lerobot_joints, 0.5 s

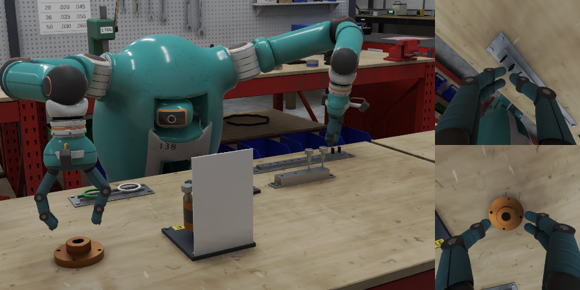R joints 105 71 -73 58 -89 87 -63, 650 -428 937, 14 -5 -99, -26 -96 1, 58, tips 0 -38 145, 12 37 146, -12 37 146. L joints 117 99 -95 120 -71 92 -3, 361 362 914, -27 7 -96, 67 -71 -24, 5, tips 0 12 146, 12 -11 147, -12 -11 146. Torso joints 405. Base. Camera 1627 -632 1320, -86 43 -26, 45 89 -2
{"right_j1.pos": 105.0, "right_j2.pos": 70.6, "right_j3.pos": -72.7, "right_j4.pos": 58.0, "right_j5.pos": -88.6, "right_j6.pos": 86.5, "right_j7.pos": -63.3, "right_grip.pos": 46, "right_thumb_x.pos": 0.0, "right_thumb_y.pos": -37.9, "right_thumb_z.pos": 145.5, "right_index_x.pos": 11.5, "right_index_y.pos": 36.7, "right_index_z.pos": 146.3, "right_middle_x.pos": -11.5, "right_middle_y.pos": 37.0, "right_middle_z.pos": 146.3, "left_j1.pos": 116.7, "left_j2.pos": 98.9, "left_j3.pos": -95.0, "left_j4.pos": 119.6, "left_j5.pos": -70.7, "left_j6.pos": 92.0, "left_j7.pos": -2.9, "left_grip.pos": 4, "left_thumb_x.pos": 0.0, "left_thumb_y.pos": 11.8, "left_thumb_z.pos": 145.5, "left_index_x.pos": 11.5, "left_index_y.pos": -10.6, "left_index_z.pos": 146.8, "left_middle_x.pos": -11.5, "left_middle_y.pos": -10.7, "left_middle_z.pos": 146.4, "t1.pos": 405.1, "forward.pos": 0.0, "left.pos": 0.0, "turn_left.pos": 0.0}

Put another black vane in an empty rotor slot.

{"right_j1.pos": 105.0, "right_j2.pos": 70.5, "right_j3.pos": -72.7, "right_j4.pos": 57.9, "right_j5.pos": -88.6, "right_j6.pos": 86.5, "right_j7.pos": -63.3, "right_grip.pos": 46, "right_thumb_x.pos": 0.0, "right_thumb_y.pos": -38.1, "right_thumb_z.pos": 145.5, "right_index_x.pos": 11.5, "right_index_y.pos": 36.1, "right_index_z.pos": 146.6, "right_middle_x.pos": -11.5, "right_middle_y.pos": 37.4, "right_middle_z.pos": 146.3, "left_j1.pos": 115.7, "left_j2.pos": 98.4, "left_j3.pos": -95.3, "left_j4.pos": 119.8, "left_j5.pos": -71.7, "left_j6.pos": 90.8, "left_j7.pos": -2.8, "left_grip.pos": 4, "left_thumb_x.pos": 0.0, "left_thumb_y.pos": 12.2, "left_thumb_z.pos": 145.1, "left_index_x.pos": 11.5, "left_index_y.pos": -10.7, "left_index_z.pos": 146.9, "left_middle_x.pos": -11.5, "left_middle_y.pos": -10.8, "left_middle_z.pos": 146.4, "t1.pos": 405.1, "forward.pos": 0.0, "left.pos": 0.0, "turn_left.pos": 0.0}
